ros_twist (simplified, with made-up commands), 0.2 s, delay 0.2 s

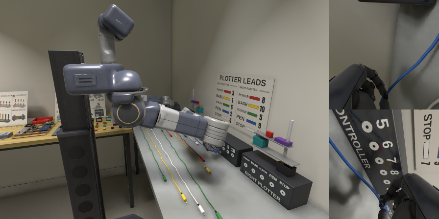R 500 -103 58, -3 -65 -76, 100 -9 4, 0, tips 18 35 106, 19 57 108, 6 43 64, -10 41 57, -22 41 52. L 552 621 59, 6 76 -64, -100 5 -4, 0, tips 17 -35 106, 20 -57 109, 6 -44 64, -10 -41 57, -22 -41 51. Base. Camera 39 -736 486, 29 92 -27, 95 -30 -1

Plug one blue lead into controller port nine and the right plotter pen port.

right_twist: {linear: {x: 0.000, y: 0.000, z: 0.000}, angular: {x: 0.00, y: 0.00, z: 0.00}}
right_gripper: {position: 0.000}
right_thumb: {thumb_x: 0.000, thumb_y: 0.000, thumb_z: 0.000}
right_index: {index_x: 0.000, index_y: 0.000, index_z: 0.000}
right_middle: {middle_x: 0.000, middle_y: 0.000, middle_z: 0.000}
right_ring: {ring_x: -0.004, ring_y: 0.007, ring_z: -0.006}
right_little: {little_x: 0.000, little_y: 0.000, little_z: 0.000}
left_twist: {linear: {x: 0.002, y: 0.000, z: 0.000}, angular: {x: 0.00, y: 0.00, z: 0.00}}
left_gripper: {position: 0.000}
left_thumb: {thumb_x: 0.000, thumb_y: 0.000, thumb_z: 0.000}
left_index: {index_x: 0.000, index_y: 0.000, index_z: 0.000}
left_middle: {middle_x: 0.000, middle_y: 0.000, middle_z: 0.000}
left_ring: {ring_x: 0.000, ring_y: 0.000, ring_z: 0.000}
left_little: {little_x: -0.002, little_y: -0.005, little_z: -0.004}
cmd_vel: {linear: {x: 0.000, y: 0.000}, angular: {z: 0.00}}
